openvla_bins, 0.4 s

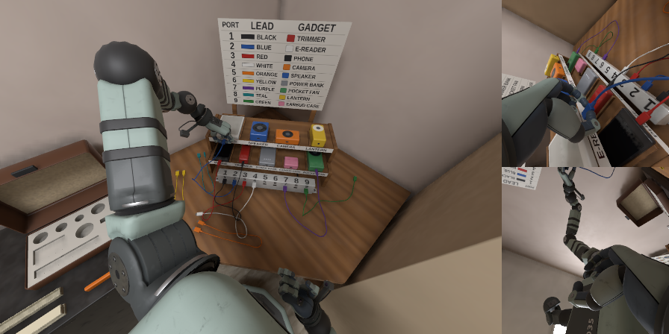R 110 246 384, 7 -72 -69, -88 -37 30, 14, tips 15 21 91, 14 58 92, 6 36 62, -9 34 55. L -103 -96 689, 6 51 86, -99 -8 11, 3, tips 16 -27 90, 16 -48 92, 6 -37 53, -8 -36 47. Base. Head 40 49. Camera 1463, 0 -65 -76

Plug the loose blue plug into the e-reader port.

128 128 128 128 128 128 44 128 128 128 128 128 128 128 128 128 128 128 128 127 123 142 125 129 128 0 128 128 128 128 128 128 128 128 128 128 128 128 128 128 128 128 128
